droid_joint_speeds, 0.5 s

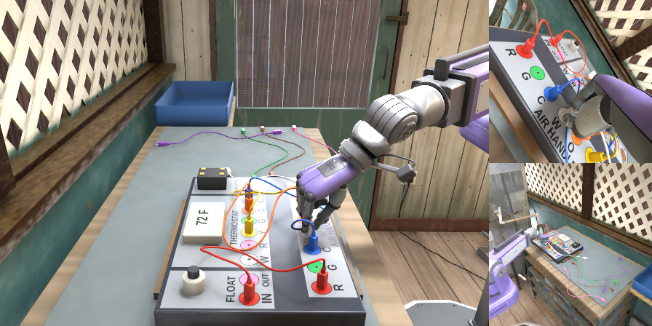R joints -32 83 26 -22 -47 20, 598 289 72, 10 -13 -99, 95 31 6, 0, tips 14 43 120, 15 64 122, 7 33 71, -8 29 64, -17 31 57. Torso joints 686. Base. Camera 738 907 467, -2 -92 -40, -100 2 0

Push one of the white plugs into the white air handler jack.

[0.00, 0.03, 0.000, 0.01, -0.03, -0.01, 1.00, -0.007, -0.032, 0.027, -0.008, 0.039, 0.024, 0.000, 0.000, 0.000, 0.000, 0.000, 0.000, 0.000, 0.000, 0.000, 0.000, 0.000, 0.000, 0.000]
